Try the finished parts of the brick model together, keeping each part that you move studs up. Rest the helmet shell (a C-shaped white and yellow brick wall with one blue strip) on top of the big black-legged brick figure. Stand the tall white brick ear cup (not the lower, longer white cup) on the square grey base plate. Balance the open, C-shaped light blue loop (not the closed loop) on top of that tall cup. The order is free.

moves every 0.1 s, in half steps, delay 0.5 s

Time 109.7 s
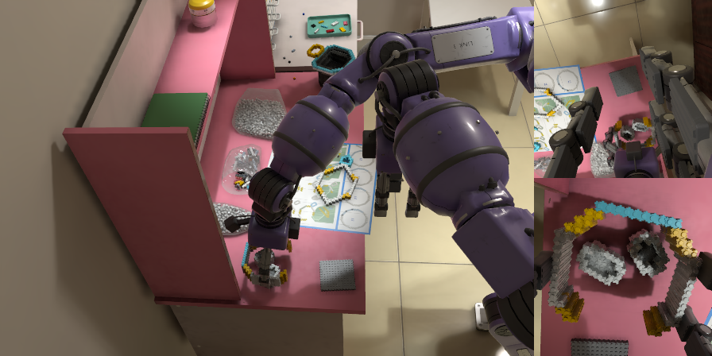C549 R472752413487599502514500599116e539664465 L536689401500600500489500401044e565642323

R535478614501444497500
R534478616501444497500
R534478616501444497500
R535478614501444497500
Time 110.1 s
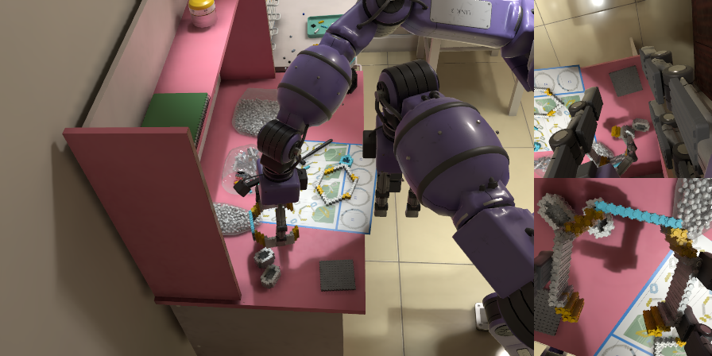C549 R477742430487599498486500599116e540649487 L536689401500600500489500401044e565642323

R535478614500444500500e557496595
R534480616500444500500
R534478616501446497500
R535478614501446497500
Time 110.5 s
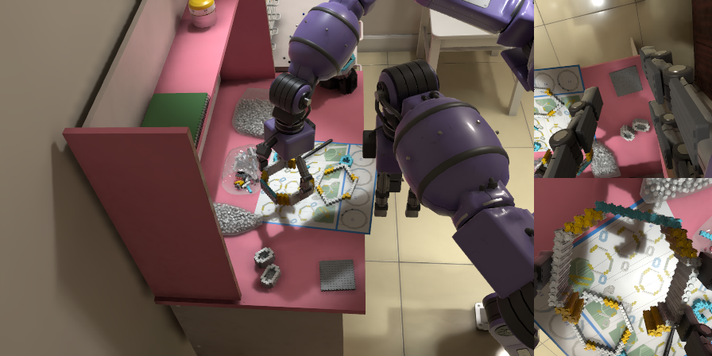C549 R486736459490599492441500580116e548643514 L536689401500600500489500401044e565642323

R535478614502444499500
R533478615502444499500e560504554
R533476615501444497500
R533476615502444499500
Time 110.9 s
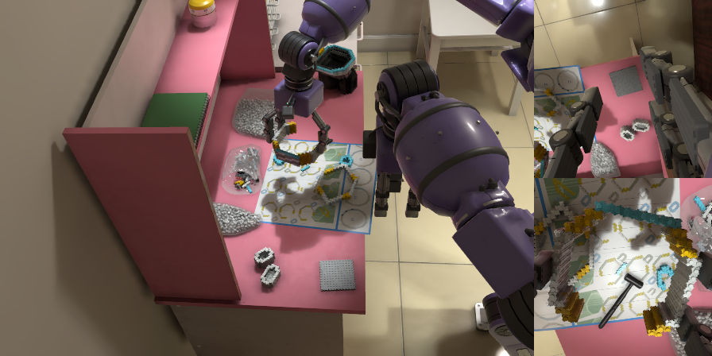C549 R494731484493599488412500548116e561643537 L536689401500600500489500401044e565642323

R535478614502444499500
R535482614502444499500
R533486615502444499500e540506524
R534496616502444499500e535504519
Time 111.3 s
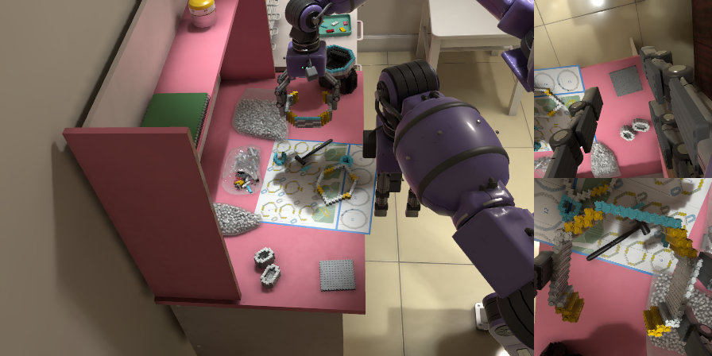C549 R502726510499599487400500506116e575645552 L536689401500600500489500401044e565642323

R533504615502444499500
R533508608502448499500
R528510599502452499500
R522510576500462500500
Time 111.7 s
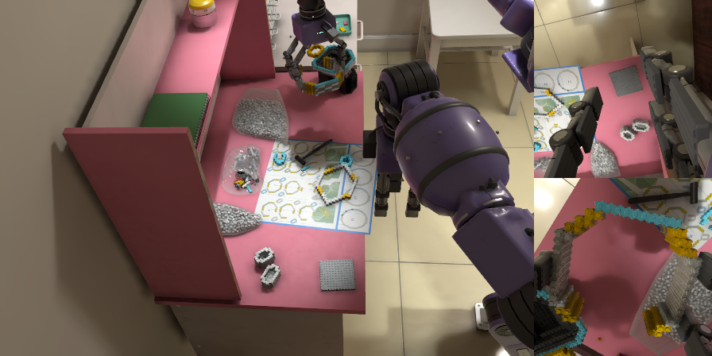C549 R509721535504599488407500463116e587648561 L536689401500600500489500401044e565642323

R515508551502474499500
R506504523
R501500506
R500500500500500500500
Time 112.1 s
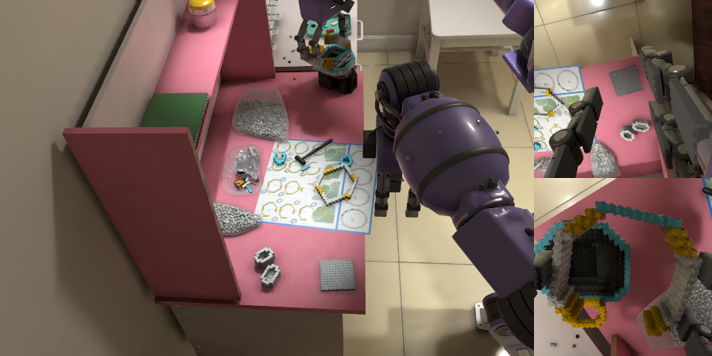C549 R516722557509599490427500432116e595650565 L536689401500600500489500401044e565642323

R499500498
R499502498
R497514497
R497526497
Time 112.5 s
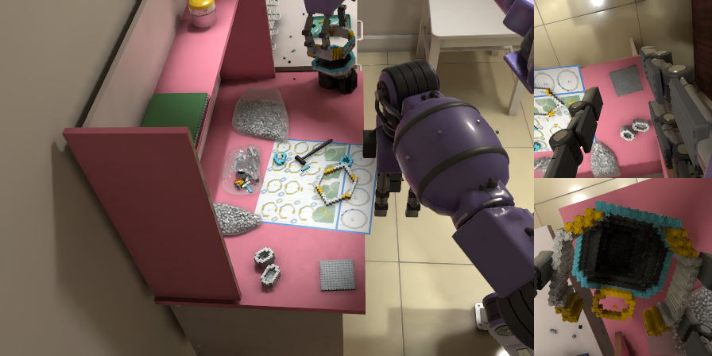C549 R520723569511599493442500418116e597652566 L536689401500600500489500401044e565642323

R499532498
R499532498
R500524500e499498498
R500514500
R500506500
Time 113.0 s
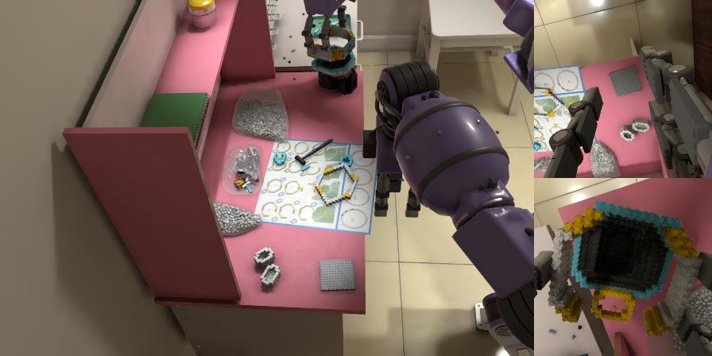C549 R520725569511599493442500418116e596652566 L536689401500600500489500401044e565642323

hold
hold
hold
R500500500500500500512
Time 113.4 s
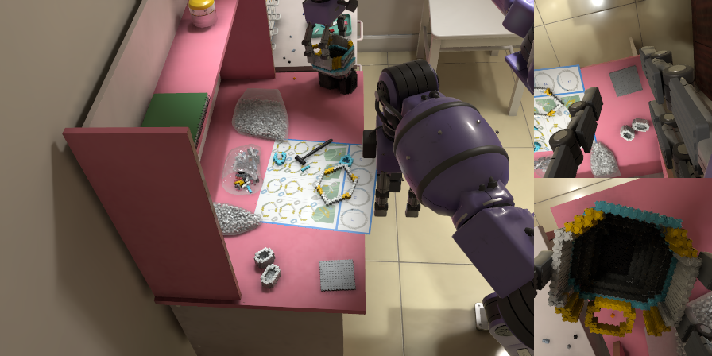C549 R519731569511599493442500418116e595653566 L536689401500600500489500401044e565642323

hold
hold
hold
hold
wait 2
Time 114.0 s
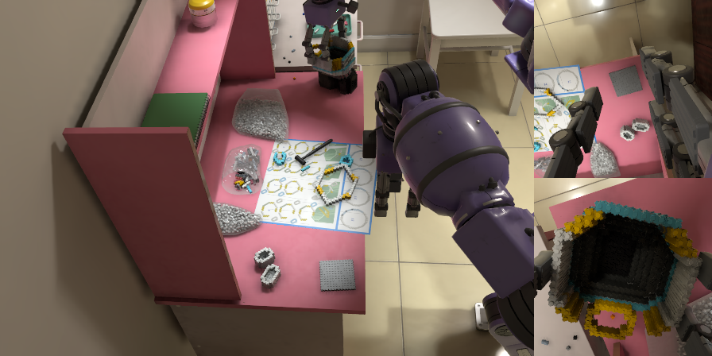C549 R519732569510599493442500418116e595653566 L536689401500600500489500401044e565642323

hold
R500482500 L482516504500496500494
R499462498 L463534511500492500500
R495440494500502500500 L441556516500488500500
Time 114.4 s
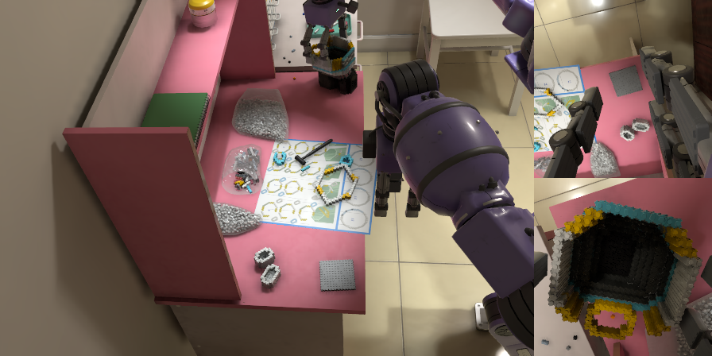C549 R519732569510599493442500418128e595653566 L536689401500600500489500401044e565642323

R489430481500504500500 L424570522500484500500
R471444447503514501500 L414580524501482502500
R453468414503524503500 L410584524501480502500e452526540
R446480397504528505500e457480474 L408586525501480502500e451526542
R444486394504528505500e450478468 L408586525501480502500e451532547
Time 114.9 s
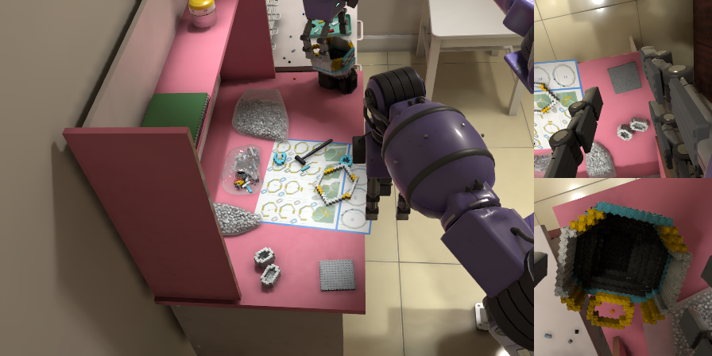C549 R519726569510599493442500418128e596652566 L531694402500600500493500400044e563643324

R445488395503528503500e444484464 L409584527500480504500
R443488396503528503500e441484459 L409584527500480504500
R443488396504528505500e441480453 L409584527501482502500
R446488397504528505500 L406584526501482502500
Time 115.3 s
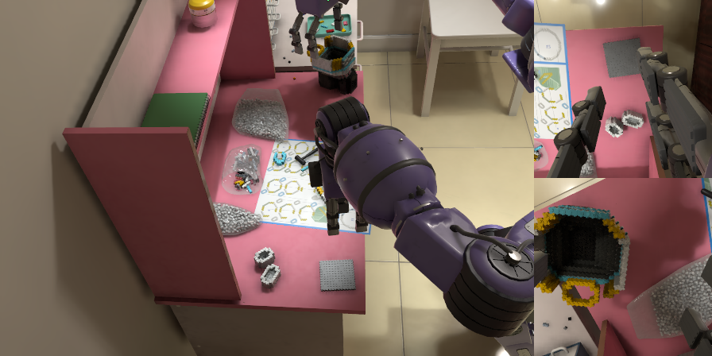C549 R512715555507600494432500427128e593649564 L512712408501600500508500400038e552649332

R449488405503528503500 L410578524502480504500
R453488412503524503500 L416568523502482504500
R464492433503518503500 L434550519500486504500
R477494455502512504500 L454532515499490503500
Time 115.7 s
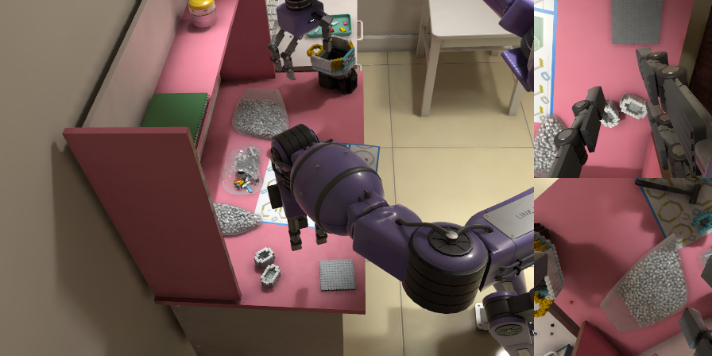C549 R499712531503600496417501444128e580645556 L491731414501600499522499403038e541657344

R490496478 L477514506
L493502503
hold
L500498500501498502500
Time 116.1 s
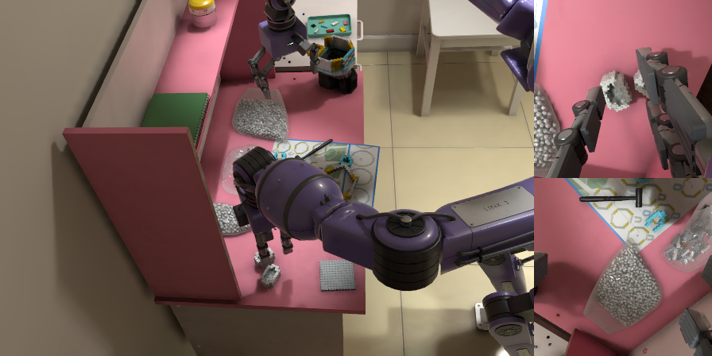C549 R488710511501600500408501461128e567642543 L473747419501600500535500406038e532668359

hold
hold
L498514501
L496528502
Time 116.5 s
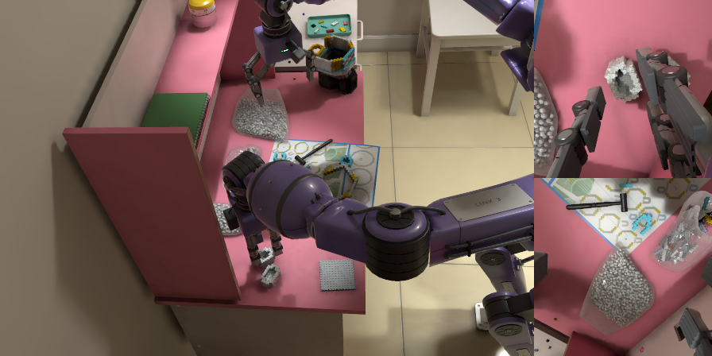C549 R486709506500600500406500465128e564641539 L468750420501600500538499408038e530672366

L496536502e499514507
L498536501e500514504
L500530500e500510504
L500520500
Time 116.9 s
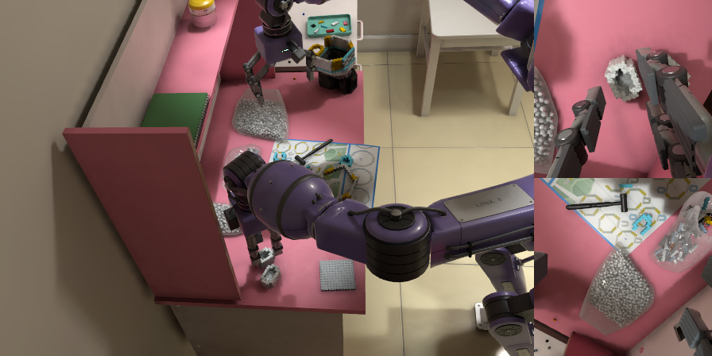C549 R486709506500600500406500465128e564641539 L468751420500600500539500408038e530672365

L500508500
hold
L500500500
hold
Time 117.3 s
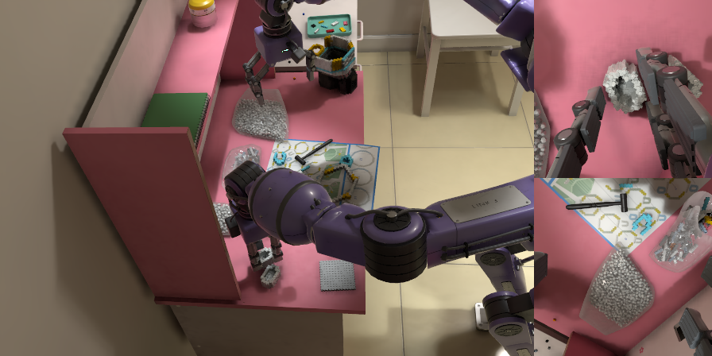C549 R486710507500600500406500465128e564641539 L468757420500600500539500408038e529675367

L500500500500500500491
hold
hold
hold
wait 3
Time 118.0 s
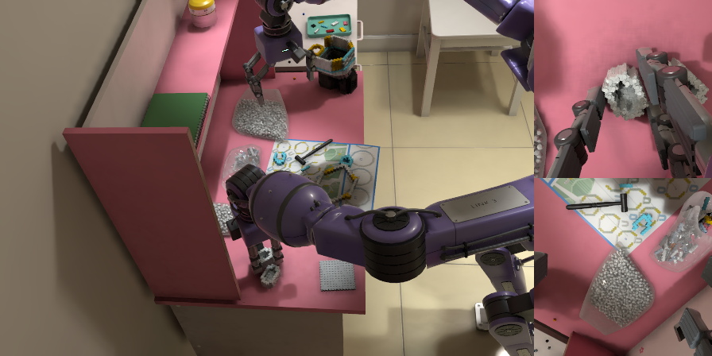C549 R486709507500600500406500465128e564641539 L468760420500600500539500408038e529676367

hold
L500482500
L502464499
R500500500 L510444498501504502500
L526436495500510500500
L560454481500524500500
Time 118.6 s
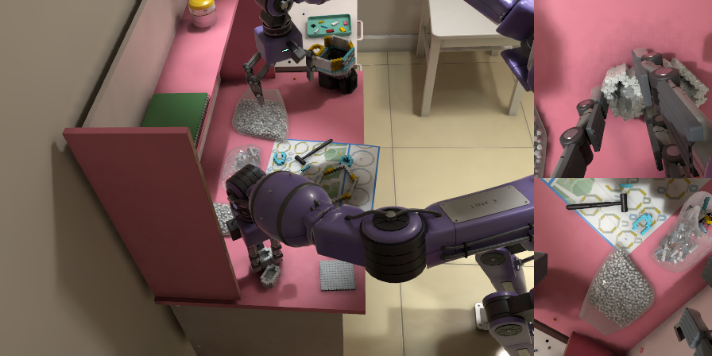C549 R486709506500600500406500465128e564641539 L468760420500600500539500408031e529676367

L592486471500538500500e532470421
L609504465499544498500
L612508466499544498500
L605516469501542497500
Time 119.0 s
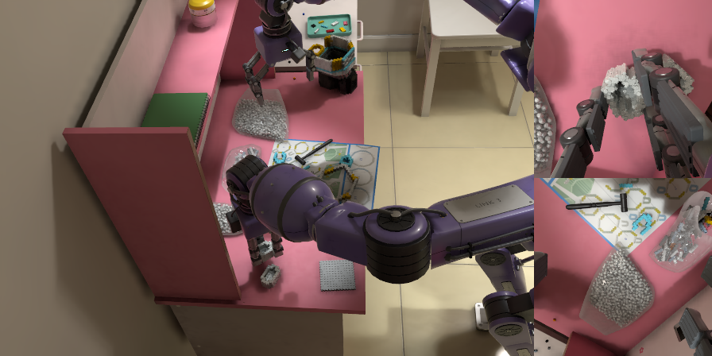C549 R486710507500600500406500465128e564641539 L469751420499600500537501407031e530673365

L593520472500538496500e532494450
L572518480498528496500
L549514486499518498500
L525510493501510497500
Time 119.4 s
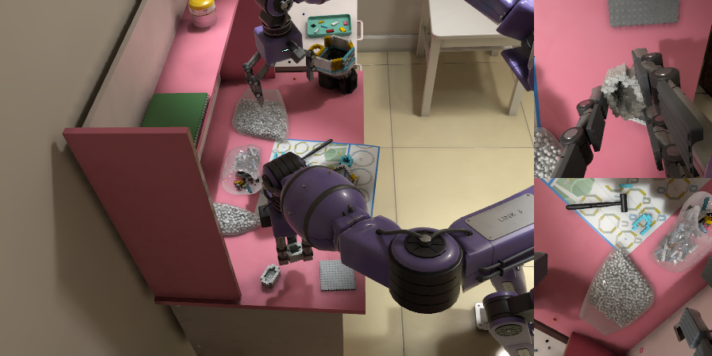C549 R486709506500600500406500465128e564641539 L490747414498600500509500400031e537666349

hold
hold
hold
L500518500498498496500
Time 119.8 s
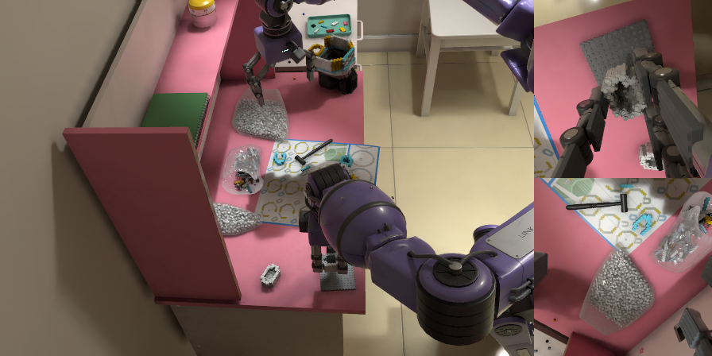C549 R486710506500600500406500465128e564642539 L508751408499600500485500401031e544665337

L498536501499498494500
L498536501499500494500
L498522501
L503510501
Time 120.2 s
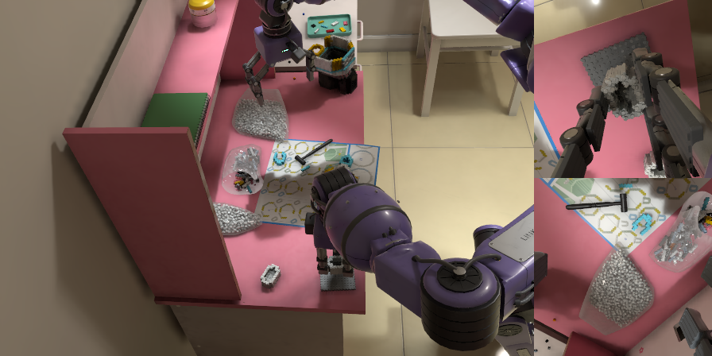C549 R486710506500600500406500465128e564642539 L510752408500600500482500402031e545665335

hold
L500500500
hold
L499500498500500500513
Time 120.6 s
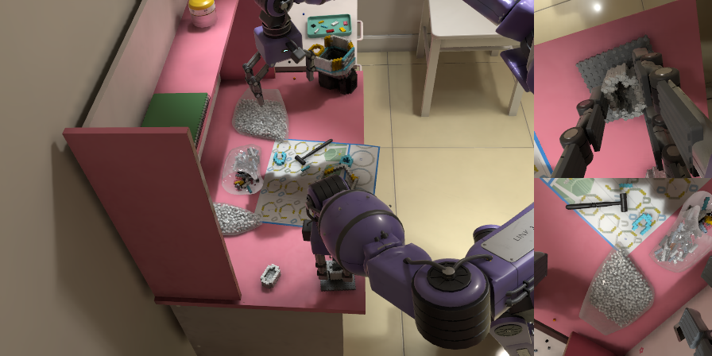C549 R486710506500600500406500465128e564642539 L509758408504600500482500402031e544668337

hold
L500500500
hold
hold
hold
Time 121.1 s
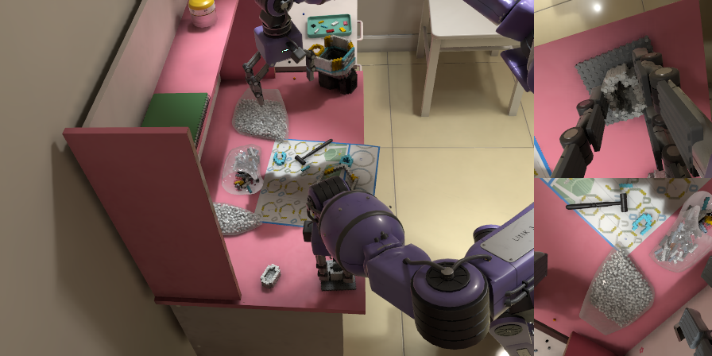C549 R486710507500600500406500465128e564642539 L510759408503600500482500402031e543669337

hold
hold
R496520495500508500460 L500484500
R491544491500518500460e483508488 L500464500
